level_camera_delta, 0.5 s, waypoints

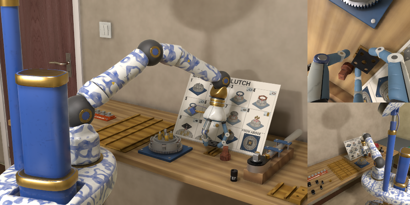R 222 650 1641, -16 97 -20, 59 26 76, 53, tips 0 -32 145, 32 16 146, -32 16 146. Base. Camera 693, 0 28 96, 100 0 0

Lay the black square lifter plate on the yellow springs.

R412429504501499499485t500500500i494498499m506498499
